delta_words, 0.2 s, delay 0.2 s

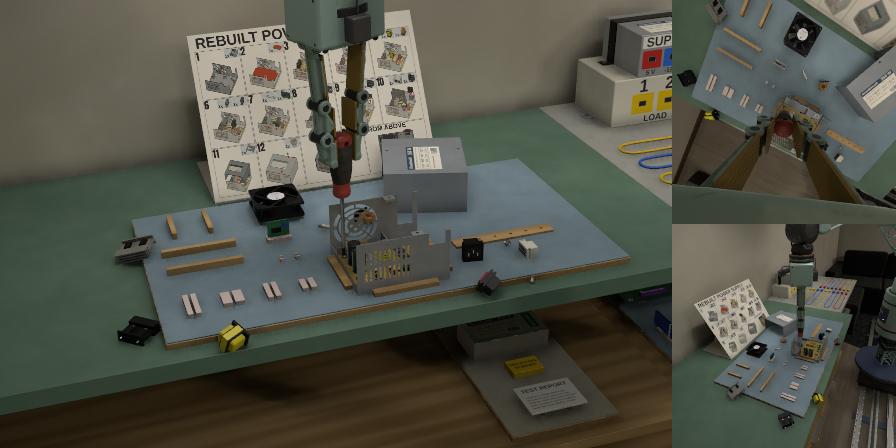R -15 607 1419, 0 100 -2, 79 1 62, 30. Base. Camera 816, -2 46 89, 100 3 0

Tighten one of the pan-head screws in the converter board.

R right 2 down 3 away 1 cw 37 close 9 B500500500
